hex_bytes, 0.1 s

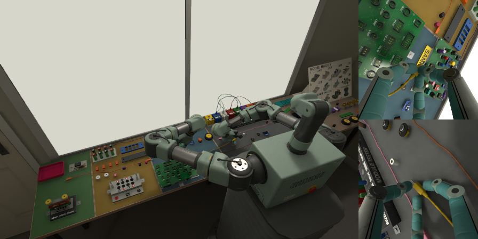R 349 1082 987, 54 75 37, -62 66 -42, 24, tips 0 -20 146, 18 7 146, -18 8 146. L -39 963 820, -50 87 4, -86 -50 7, 5, tips 0 8 143, 11 -4 144, -11 -4 144. Base. Camera 1099, -1 67 74, 100 2 0

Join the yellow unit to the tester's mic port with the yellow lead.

800800800800800800D798008297FF7DA7E580082A7F67FB800800800800800800FFF800800800800800800800800800800800800
